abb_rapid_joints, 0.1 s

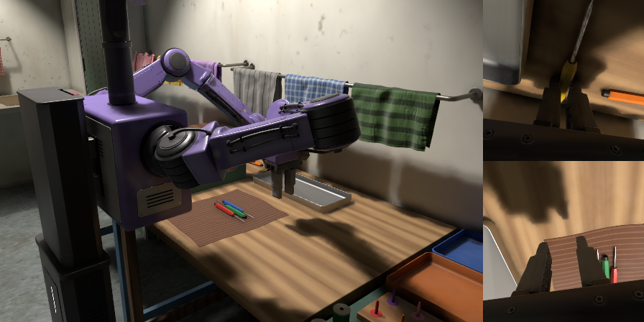R joints 120 53 63 124 -49 -93 4, 409 -175 93, 1 0 -100, -100 1 -1, 34. L joints 121 4 21 81 -66 -32 84, 674 162 18, 52 9 -85, -17 99 0, 13. Torso joints 663. Base. Camera -330 -939 536, 58 75 -32, 79 -62 -1
T_ROB_R: MoveAbsJ [119.6,52.9,62.8,124.0,-49.4,-93.3,3.9], vmax, fine, tool0;
T_ROB_R: g_MoveTo 34.3;
T_ROB_L: MoveAbsJ [121.4,3.9,21.3,81.0,-65.7,-31.9,84.1], vmax, fine, tool0;
T_ROB_L: g_MoveTo 13.4;
Set_torso [663.0];
Set_base [0.0,0.0,0.0];

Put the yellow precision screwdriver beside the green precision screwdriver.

T_ROB_R: MoveAbsJ [119.5,52.8,62.8,123.8,-49.3,-93.3,3.8], vmax, fine, tool0;
T_ROB_L: MoveAbsJ [120.9,3.8,21.2,80.6,-65.8,-31.8,84.1], vmax, fine, tool0;
T_ROB_L: g_MoveTo 10.6;
Set_base [-0.1,0.0,0.0];
